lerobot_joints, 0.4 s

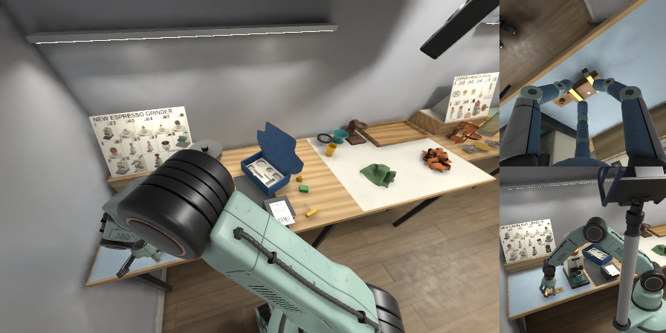R joints -54 44 94 -22 31 47, 356 465 891, 20 8 -98, 89 40 21, 37, tips 0 -27 146, 23 13 147, -23 13 147. Torso joints 304. Base. Camera 47 187 1557, 66 -20 -72, -29 -96 0
{"j1.pos": -54.0, "j2.pos": 43.6, "j3.pos": 93.5, "j4.pos": -21.8, "j5.pos": 30.7, "j6.pos": 47.3, "grip.pos": 26, "thumb_x.pos": 0.0, "thumb_y.pos": -26.9, "thumb_z.pos": 146.4, "index_x.pos": 22.9, "index_y.pos": 12.9, "index_z.pos": 147.0, "middle_x.pos": -22.9, "middle_y.pos": 12.8, "middle_z.pos": 146.9, "t1.pos": 303.8, "forward.pos": 0.0, "left.pos": 0.0, "turn_left.pos": 0.0}

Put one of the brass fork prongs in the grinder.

{"j1.pos": -52.9, "j2.pos": 47.8, "j3.pos": 88.9, "j4.pos": -19.1, "j5.pos": 30.1, "j6.pos": 40.8, "grip.pos": 26, "thumb_x.pos": 0.0, "thumb_y.pos": -26.9, "thumb_z.pos": 146.4, "index_x.pos": 23.1, "index_y.pos": 13.0, "index_z.pos": 147.0, "middle_x.pos": -23.2, "middle_y.pos": 12.9, "middle_z.pos": 147.0, "t1.pos": 303.8, "forward.pos": 0.1, "left.pos": 0.0, "turn_left.pos": 0.0}
